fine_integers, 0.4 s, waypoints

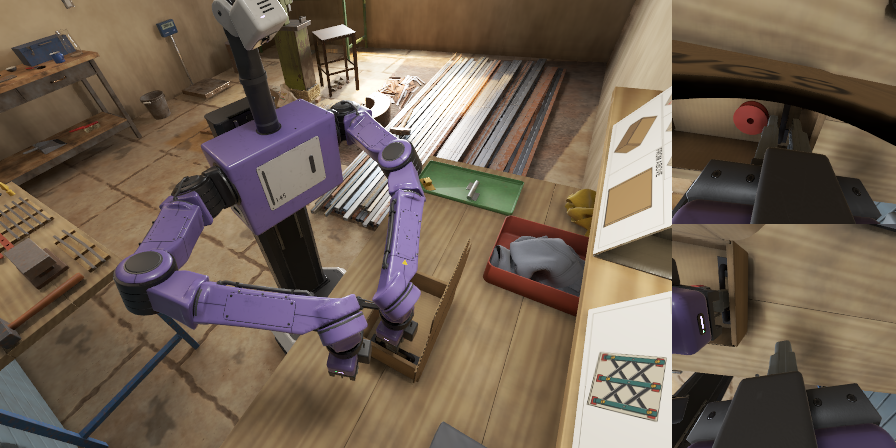R 565 -200 137, 0 0 -100, 60 -80 0, 0. L 568 -68 61, 0 0 -100, 30 -95 0, 19. Base. Camera 791 -317 815, -60 38 -71, 63 76 -13
56538,-19980,13662,-29786,-9982,-8,0,56779,-6797,6058,31023,4740,-27,1892,0,0,0

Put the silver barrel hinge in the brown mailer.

56488,-19945,13694,-29793,-9984,-16,33,53540,1221,12542,31196,3217,-89,2292,-2,-2,0
